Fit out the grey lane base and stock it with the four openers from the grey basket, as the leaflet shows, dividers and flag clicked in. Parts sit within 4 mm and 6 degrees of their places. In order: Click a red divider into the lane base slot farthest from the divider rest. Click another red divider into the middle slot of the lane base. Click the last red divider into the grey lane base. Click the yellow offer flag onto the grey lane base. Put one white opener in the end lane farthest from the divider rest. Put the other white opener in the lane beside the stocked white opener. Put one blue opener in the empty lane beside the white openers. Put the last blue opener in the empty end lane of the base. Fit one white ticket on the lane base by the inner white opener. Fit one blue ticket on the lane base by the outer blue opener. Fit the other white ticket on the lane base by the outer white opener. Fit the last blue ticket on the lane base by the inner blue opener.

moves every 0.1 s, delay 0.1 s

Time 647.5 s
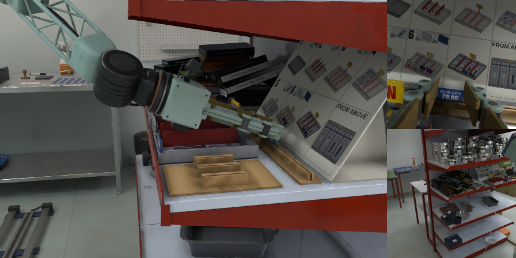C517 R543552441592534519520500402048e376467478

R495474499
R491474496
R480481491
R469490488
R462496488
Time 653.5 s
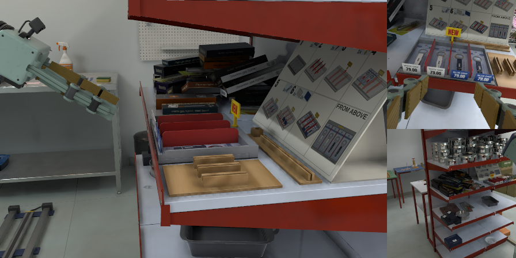C517 R454541445583554515517500402090e317420495

hold
hold
hold
hold
hold
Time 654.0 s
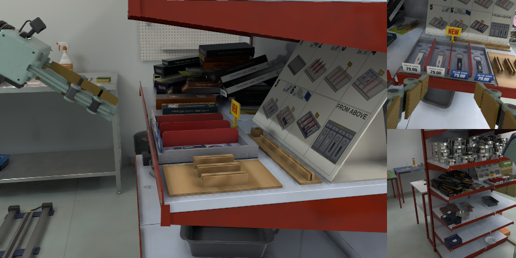C517 R454541445582555515518500402090e317420495

hold
hold
hold
hold
hold
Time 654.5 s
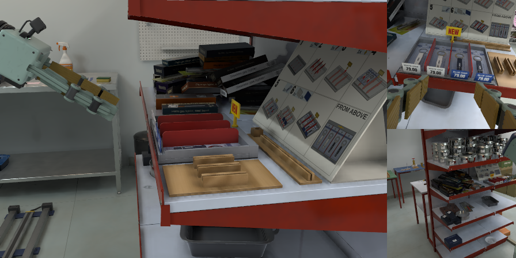C517 R454541445582555515518500402090e317420495

done
